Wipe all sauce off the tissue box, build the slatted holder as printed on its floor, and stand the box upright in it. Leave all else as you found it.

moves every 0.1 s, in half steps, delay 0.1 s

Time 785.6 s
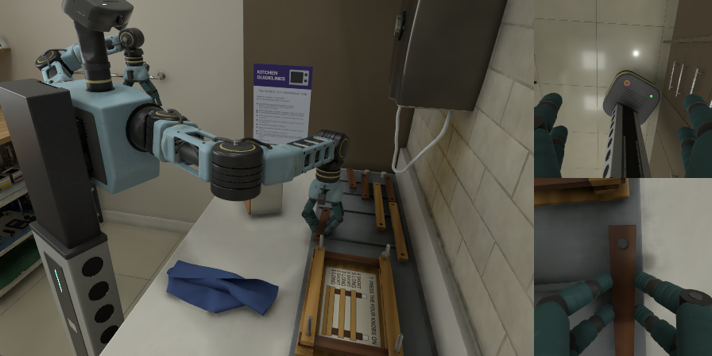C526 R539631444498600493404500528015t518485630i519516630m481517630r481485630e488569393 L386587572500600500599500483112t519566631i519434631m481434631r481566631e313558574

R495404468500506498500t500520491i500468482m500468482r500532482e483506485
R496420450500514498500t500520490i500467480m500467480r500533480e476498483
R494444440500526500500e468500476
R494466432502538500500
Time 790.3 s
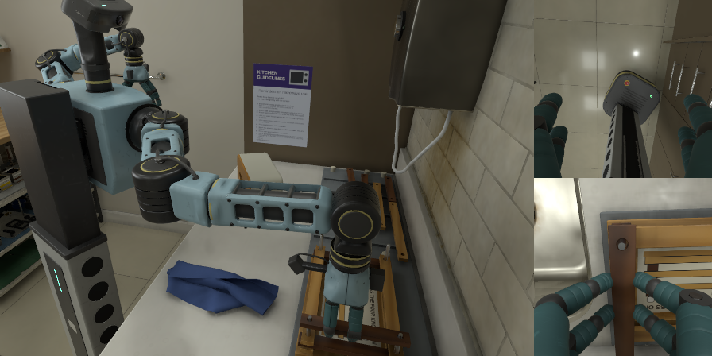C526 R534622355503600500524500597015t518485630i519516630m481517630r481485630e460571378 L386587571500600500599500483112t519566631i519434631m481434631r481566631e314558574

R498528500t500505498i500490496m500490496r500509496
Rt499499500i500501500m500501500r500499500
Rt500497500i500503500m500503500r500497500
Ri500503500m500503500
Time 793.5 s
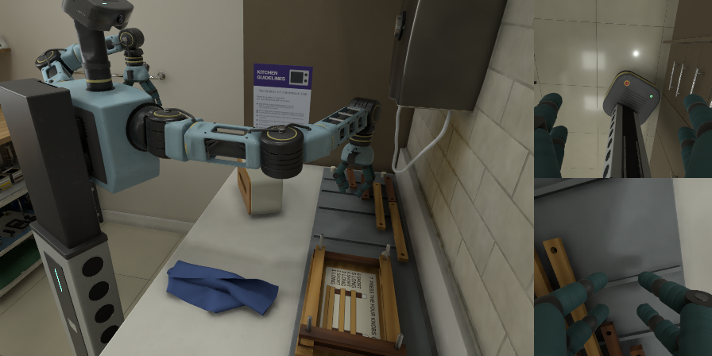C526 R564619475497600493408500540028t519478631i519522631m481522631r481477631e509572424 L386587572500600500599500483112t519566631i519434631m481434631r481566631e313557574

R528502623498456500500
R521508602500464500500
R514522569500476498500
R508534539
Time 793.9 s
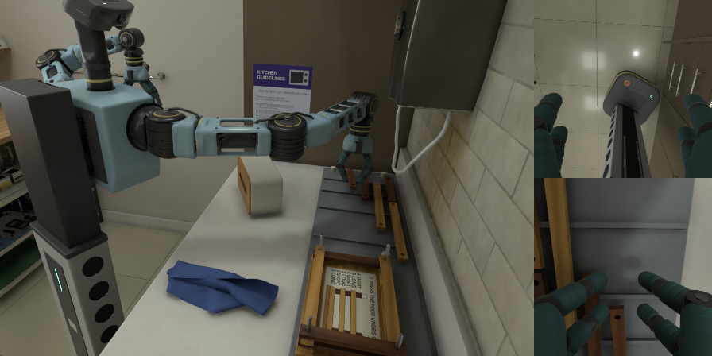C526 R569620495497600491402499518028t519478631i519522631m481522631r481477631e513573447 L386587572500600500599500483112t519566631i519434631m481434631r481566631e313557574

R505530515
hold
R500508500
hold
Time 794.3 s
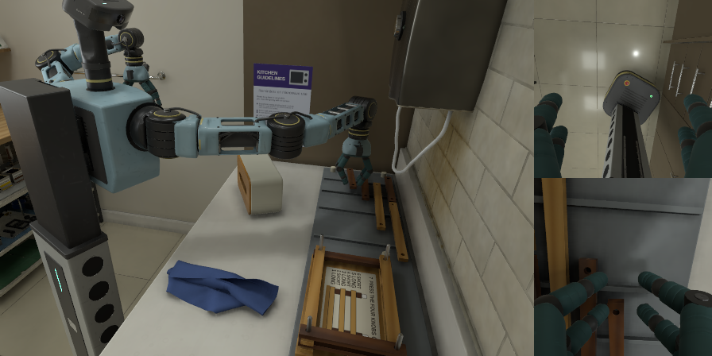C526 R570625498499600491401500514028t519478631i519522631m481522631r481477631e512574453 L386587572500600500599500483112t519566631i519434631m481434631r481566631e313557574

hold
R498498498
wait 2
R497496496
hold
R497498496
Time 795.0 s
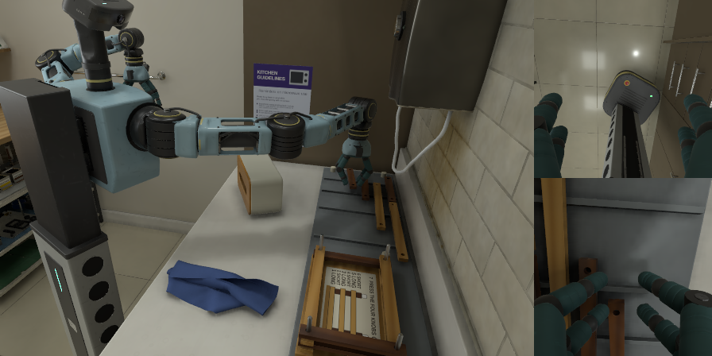C526 R570625498499600491401500514028t519478631i519522631m481522631r481477631e512574453 L386587572500600500599500483112t519566631i519434631m481434631r481566631e313557574

hold
hold
B503502500
B513507499
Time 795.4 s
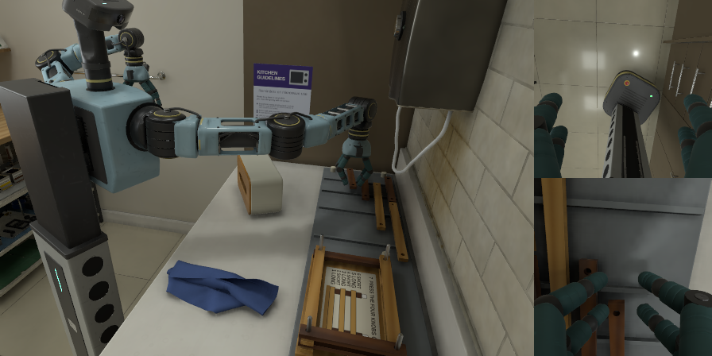C526 R570625498499600491401500514028t519478631i519522631m481522631r481477631e512574452 L386587572500600500599500483112t519566631i519434631m481434631r481566631e313557574

B527513498
B537518498
B541520498
B539519498
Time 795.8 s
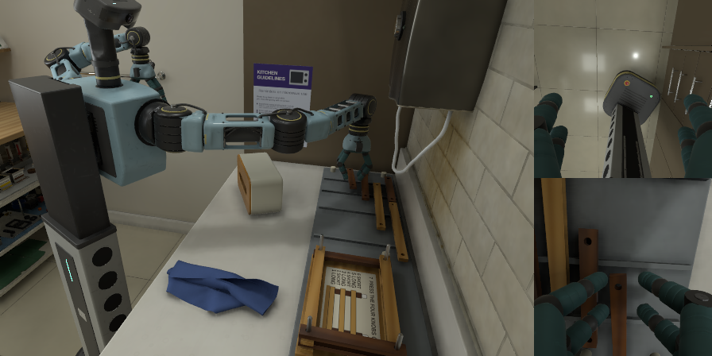C526 R573625510499600491401500515028t519478631i519522631m481522631r481477631e514574463 L389587585500600500598500483112t519566631i519434631m481434631r481566631e316557585

R497496495 B530515498
B517509499
hold
hold
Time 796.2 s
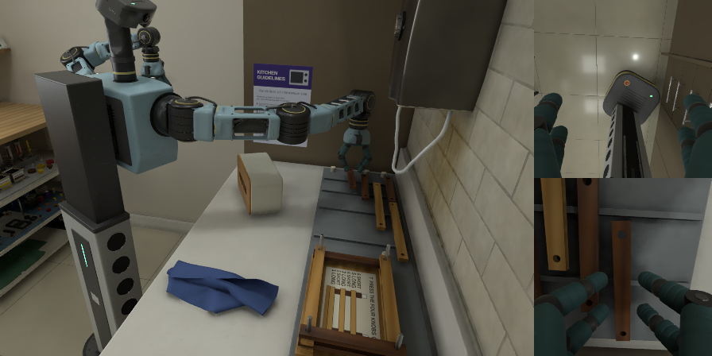C526 R576625523499600491401500515028t519478631i519522631m481522631r481477631e518574476 L392588598500600499598500482112t519566631i519434631m481434631r481566631e319558600

hold
hold
hold
hold
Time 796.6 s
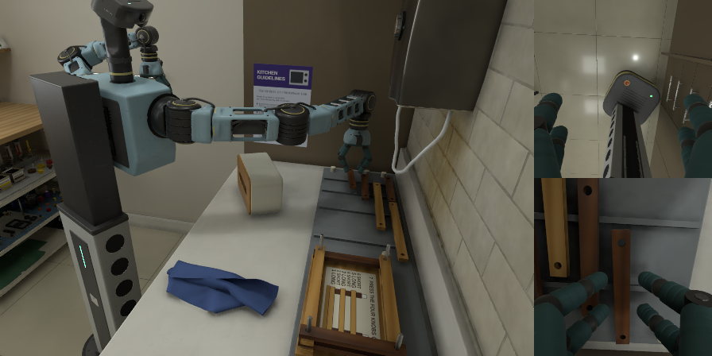C526 R575625521499600491401500515028t519478631i519522631m481522631r481477631e517574476 L392587596500600500598500482112t519566631i519434631m481434631r481566631e320557600

hold
hold
hold
hold
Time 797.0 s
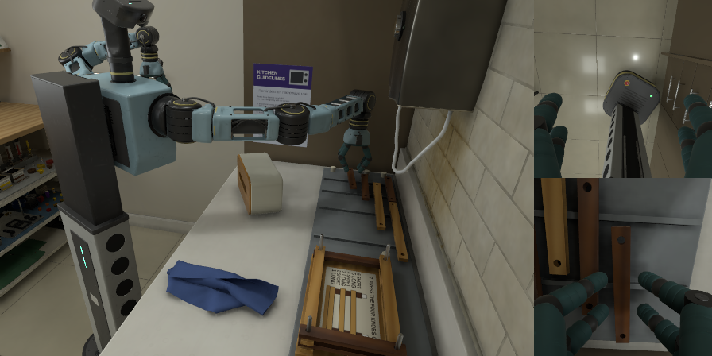C526 R575625521499600491401500515028t519478631i519522631m481522631r481477631e517574476 L392587597500600500598500482112t519566631i519434631m481434631r481566631e319557600

hold
hold
hold
R498514502t500499500i500501500m500501500r500499500
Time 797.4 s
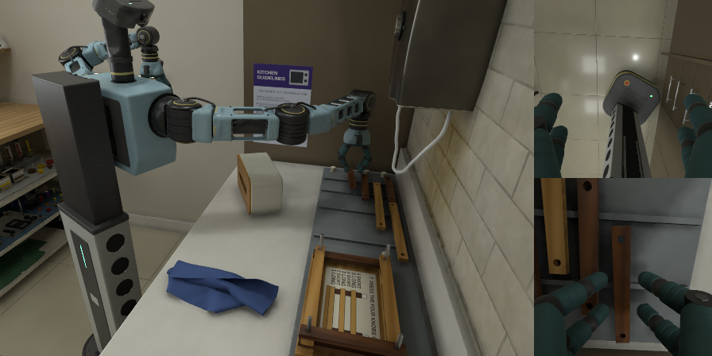C526 R576625521499600491401500515028t519478631i519522631m481522631r481477631e517574477 L392587597500600500598500482112t519566631i519434631m481434631r481566631e320557600

R502530508
R502538508
R501536506m500501500
R498532500
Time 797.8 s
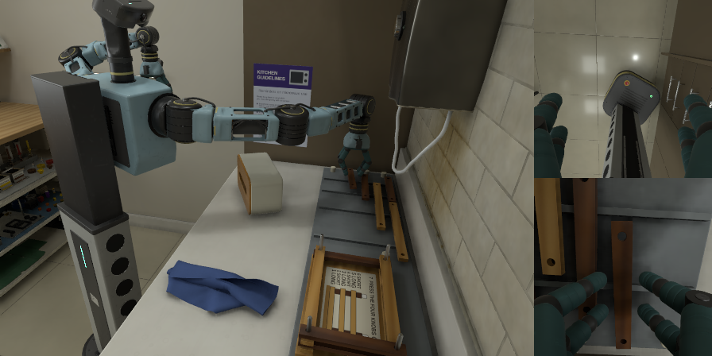C526 R576629522499600491401500515030t519477631i519523631m481523631r481477631e517575478 L392587597500600500598500482112t519566631i519434631m481434631r481566631e320557600

R498528498
R493522495
R491518498
R491510498
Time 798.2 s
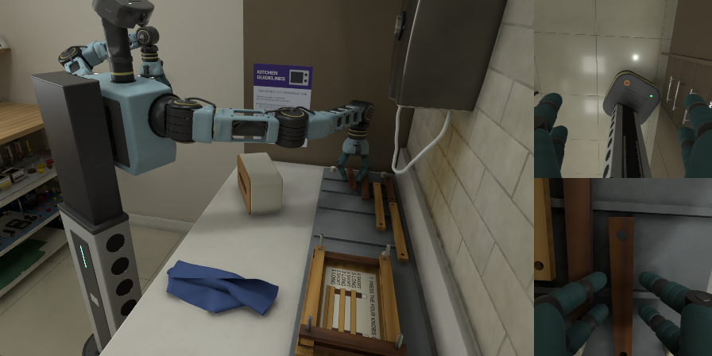C526 R576634522499600491401500515030t519477631i519523631m481523631r481477631e517577479 L392587597500600500598500482112t519566631i519434631m481434631r481566631e320557600

hold
hold
Rt500504500i500495500m500495500r500506500
hold
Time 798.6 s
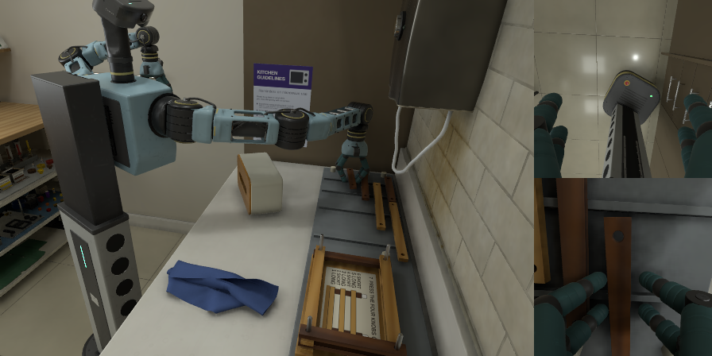C526 R575635522499600491401500515029t519477631i519523631m481523631r481477631e517578477 L392587597500600500598500482112t519566631i519434631m481434631r481566631e320557600

Rt500504500i500495500m500495500r500506500
Rt500504500i500496500m500495500r500504500
Rt500503499i500495499m500494498r500506498
Rt500511496i500482493m500481492r500520492
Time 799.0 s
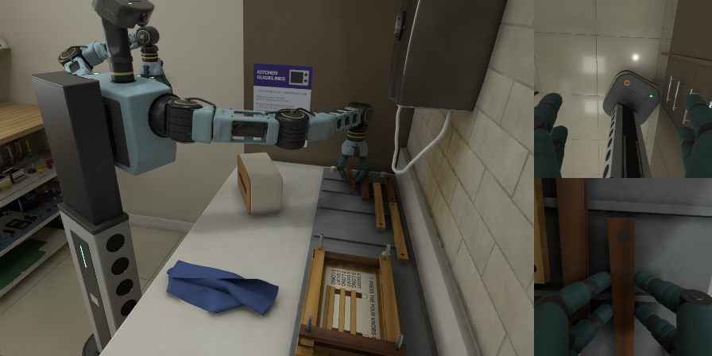C526 R575635522499600491401500515020t519482631i519518631m481518631r481482632e517578477 L392587597500600500598500482112t519566631i519434631m481434631r481566631e320557600

Rt500519491i500470484m500470484r500531483
Rt500520491i500469483m500469483r500532482
Rt500519491i500471483
Ri500470483m500469483
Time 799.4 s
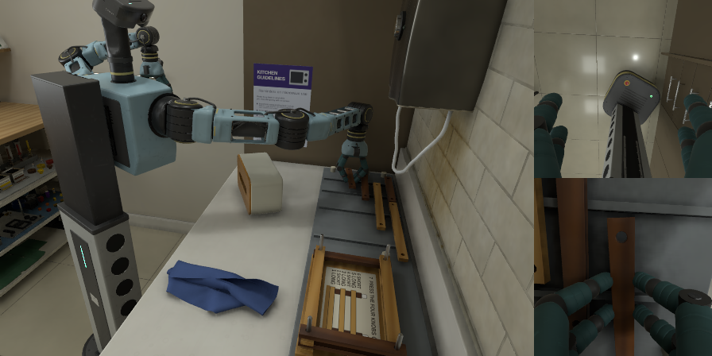C526 R575635522499600491401500515015t519484630i519516630m481516631r481485631e517578477 L392587597500600500598500482112t519566631i519434631m481434631r481566631e320557600

Rr500531482
Rt500519491i500469482m500468482r500532481
hold
R492492490
R483480471500504500500
R472464445500508500500
R460448421502516500500
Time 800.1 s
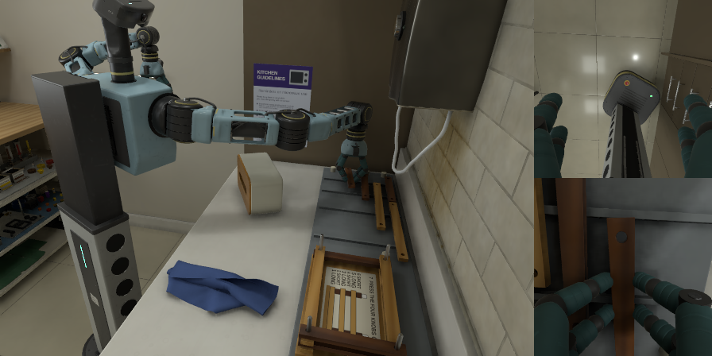C526 R574633520499600491401500516015t519484630i519516630m481516631r481485631e517578475 L392587597500600499598500482112t519566631i519434631m481434631r481566631e320557600

R452438402502520500500
R445432391502524500500
R445432387500524500500
R446436385500526500500
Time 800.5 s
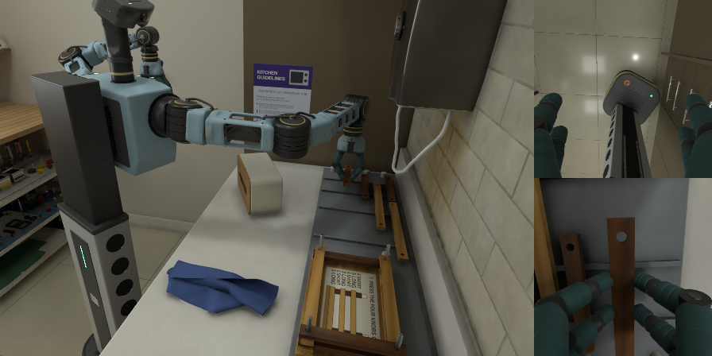C526 R567624505499600492404501527015t518484630i519516630m481516631r481485631e516575455 L392587597500600500598500482112t519566631i519434631m481434631r481566631e320557600

R451444390500530500500
R460456402500536502500
R469468417500542502500
R479478431502546500500
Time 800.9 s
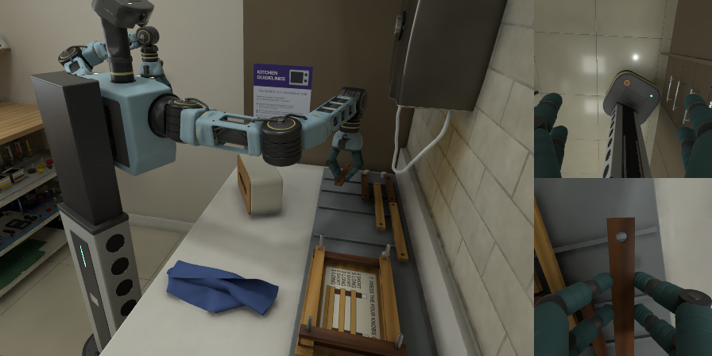C526 R560616488499600493410502543015t519484630i519516630m481516631r481485631e510572438 L392587597500600500598500482112t519566631i519434631m481434631r481566631e320557600

R482484438502548500500
R485488442502550500500
R487490441502550500500
R487490441502550498500
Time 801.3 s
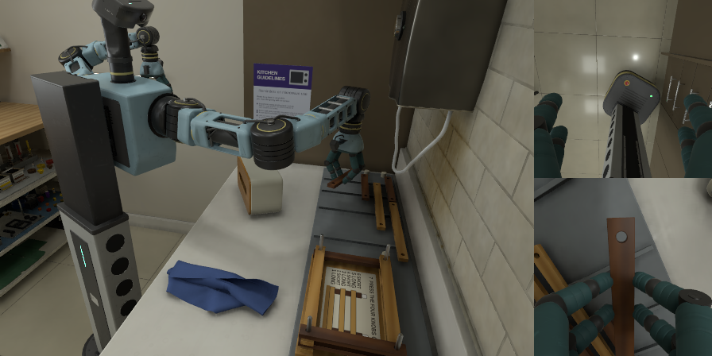C526 R557613478498600495424502565015t518484630i519516630m481516631r481485631e505570430 L392587597500600500598500482112t519566631i519434631m481434631r481566631e320557600

R488492443500550498500
R490494443500550498500i500468481m500467481r500533481
R490494443502548498500
R491496441502548498500e468498468
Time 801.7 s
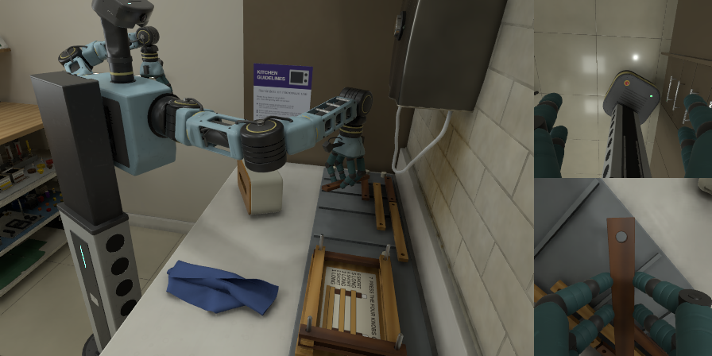C526 R556612469497600496445502584015t518484630i519516630m481516631r481485631e500569424 L392587597500600500598500482112t519566631i519434631m481434631r481566631e320557600

R489496441502548498500e469500470
R489498439502550498500e467500470
R490498435502548498500e465502469
R488498427502544498500
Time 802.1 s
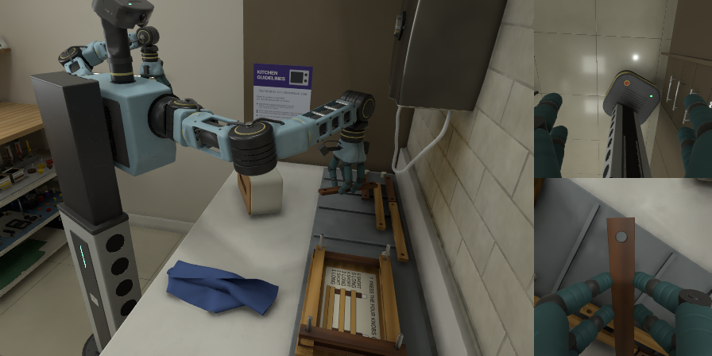C526 R555612460498600498470502595015t518484630i519516630m481516631r481485631e494569418 L392587597500600500598500482112t519566631i519434631m481434631r481566631e320557600

R487500411500540498500
R482504389500540500500
R480506373500540500500
R480506363502538498500
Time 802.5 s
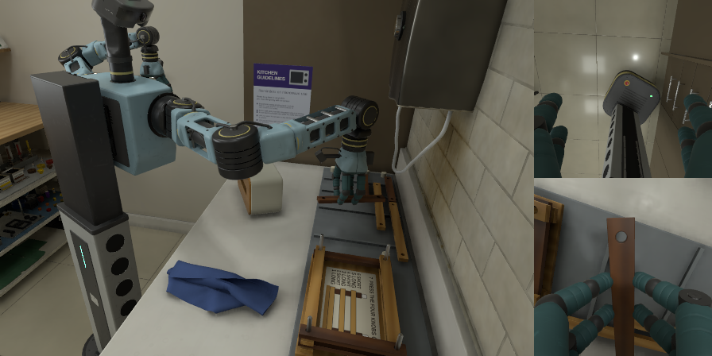C526 R553613445498600499493501600015t518484630i519516630m481516631r481485631e487568413 L392587597500600500598500482112t519566631i519434631m481434631r481566631e320557600

R480508363502538498500e442500470
R479508367500536498500e447504475
R481508383500532498500
R482508408500526498500
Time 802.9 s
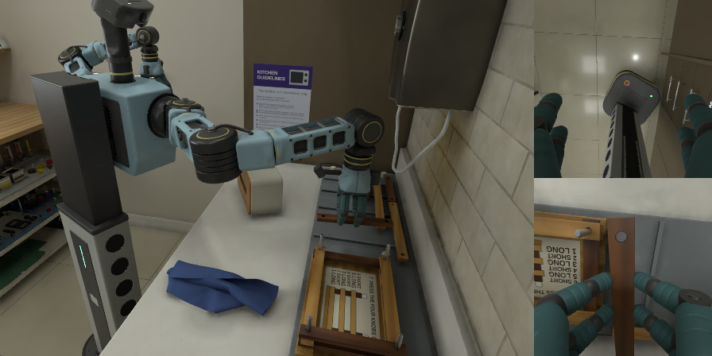C526 R550614424499600500514500599015t518484630i519516630m481516631r481485631e477568408 L392587597500600500598500482112t519566631i519434631m481434631r481566631e320557600

R486506437500518498500
R490502465
hold
hold
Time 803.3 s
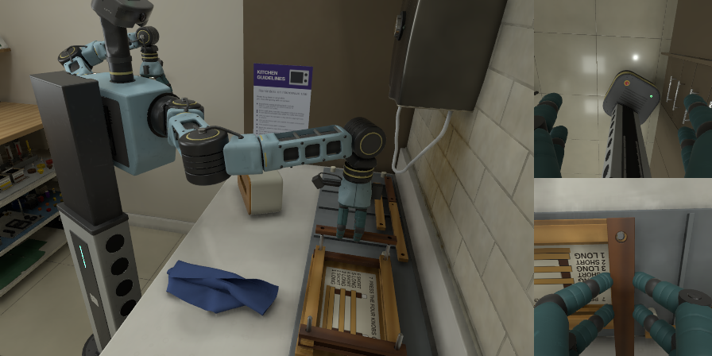C526 R548615413500600500523500597015t518484630i519516630m481516631r481485631e473568406 L392587597500600500598500482112t519566631i519434631m481434631r481566631e320557600

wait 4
R498500502
hold
hold
hold
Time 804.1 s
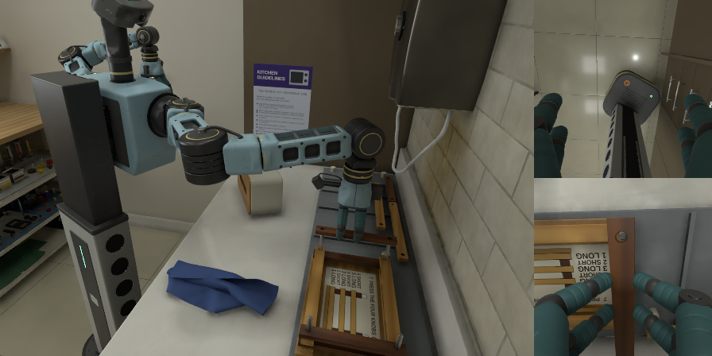C526 R548615413500600500523500597015t518484630i519516630m481516631r481485631e473568406 L392587597500600500598500482112t519566631i519434631m481434631r481566631e320557600

hold
R498502502500500498500
R498506502499500496500
R498510502
R498510500
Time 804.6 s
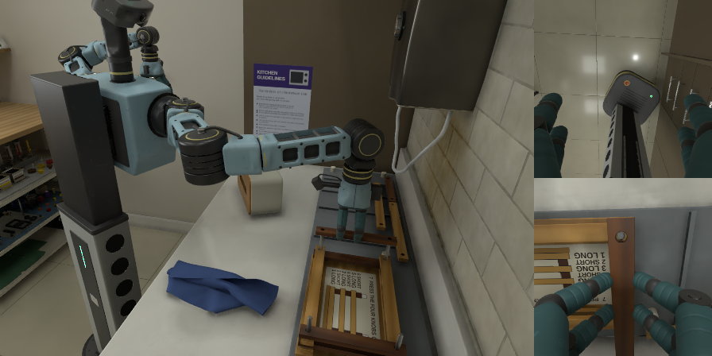C526 R549616414501600500523500597015t518484630i519516630m481516631r481485631e472568405 L392587597500600500598500482112t519566631i519434631m481434631r481566631e320557600

R498512500
R498512500
R498512500
R498512500
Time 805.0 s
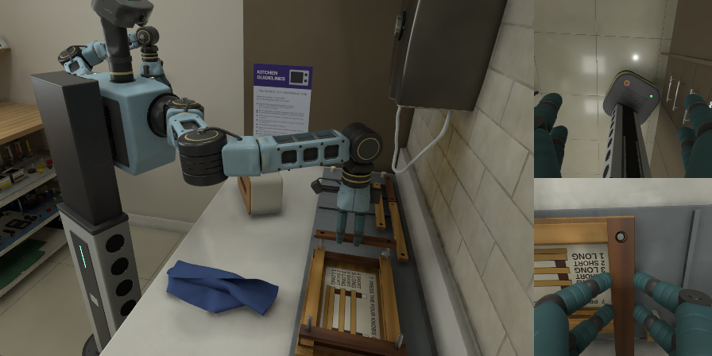C526 R549618414502600500523500597015t518484630i519516630m481516630r481485631e472568405 L392587597500600500598500482112t519566631i519434631m481434631r481566631e320557600

hold
hold
R498500500
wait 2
R498518500
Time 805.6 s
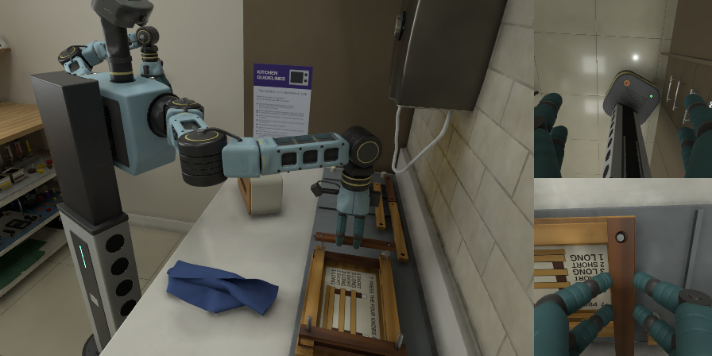C526 R549620414502600500523500597015t518484630i519516630m481516630r481485631e472569405 L392587597500600500598500482112t519566631i519434631m481434631r481566631e320557600

R498536500498500500500
R498546500
R498542500t500514494i500475487m500474487r500526487
Rt500505499i500491497m500491497r500509497
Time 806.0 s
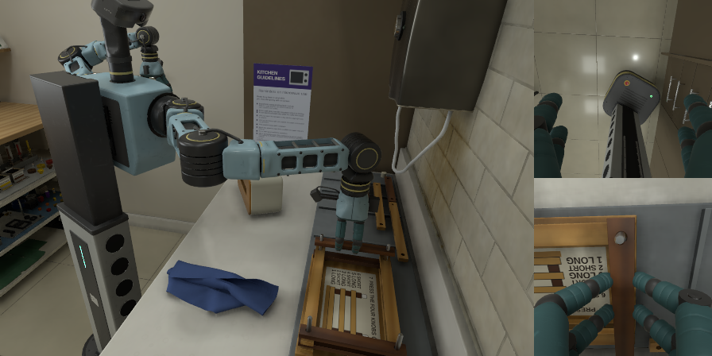C526 R549624414501600499524501597015t518484630i519516630m481516630r481485631e472569405 L392587597500600500598500482112t519566631i519434631m481434631r481566631e320557600

R496512501t500499500i500501500m500501500r500499500
Rt500497500i500503500m500503500r500497500e496506499
hold
hold
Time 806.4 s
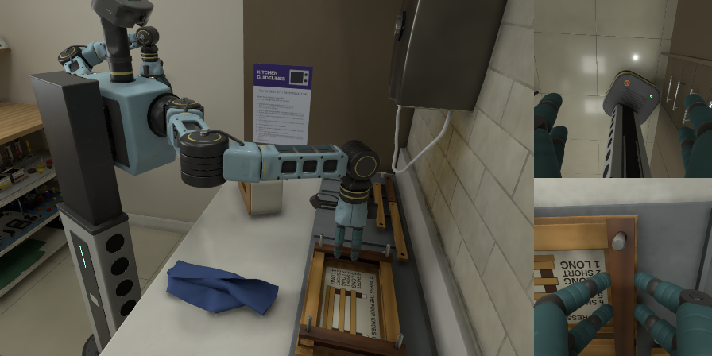C526 R549627414501600499523501597020t518482630i519518631m481518631r481482631e472569405 L392587597500600500598500482112t519566631i519434631m481434631r481566631e320557600

R500496498
R500474500t500501500
R501452504t500500501i500502500m500501500r500498500
R507446513500490500500t500499501m500502500r500497500
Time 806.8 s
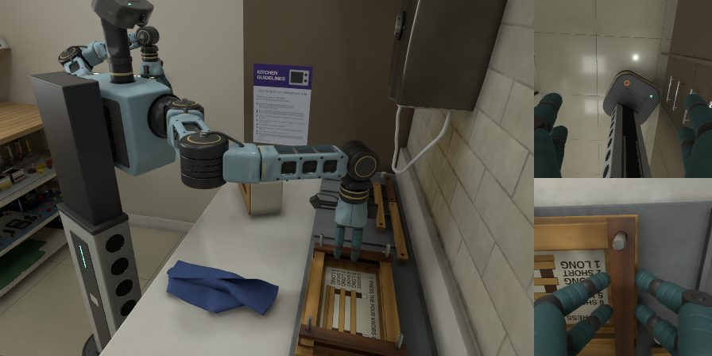C526 R549627414501600499523501597022t518481630i519519630m481519631r481481631e472570405 L392587597500600500598500482112t519566631i519434631m481434631r481566631e320557600

R514456526500480500500t500498501i500502501
R523472538500466500500
R531486547500458500500e536508515
R534494552500454500500t500499500i500501500e545510519
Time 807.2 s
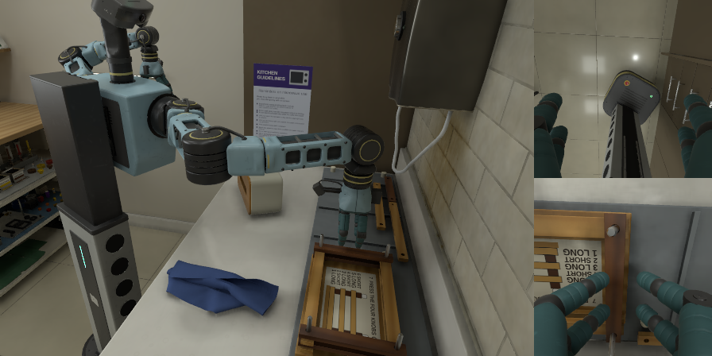C526 R551620417501600499515501599025t518479631i519521631m481521631r481479631e474568406 L392587597500600500598500482112t519566631i519434631m481434631r481566631e320557600

R537498555500452500500
R537500557500450500500
R537498557500450500500m500501500
R537498557500450500500
